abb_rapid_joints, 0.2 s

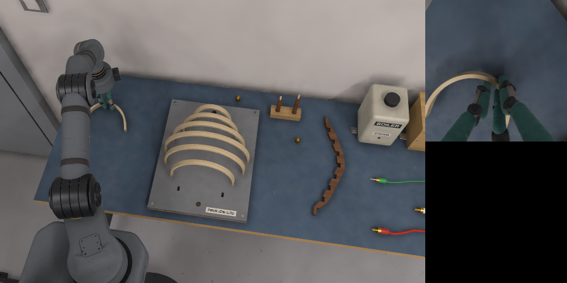R joints -30 17 73 51 -17 65 91, 679 200 18, 0 0 -100, 100 -8 0, 16. Torso joints 849. Base. Camera -140 -319 1400, 46 7 -88, 15 -99 0
MoveAbsJ [-30.5,16.7,73.3,51.0,-17.4,65.0,90.6], vmax, fine, tool0;
g_MoveTo 15.5;
Set_torso [848.6];
Set_base [0.0,0.0,0.0];

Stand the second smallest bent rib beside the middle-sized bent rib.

MoveAbsJ [-30.2,19.7,65.1,59.9,-10.8,64.0,80.9], vmax, fine, tool0;
g_MoveTo 0.0;
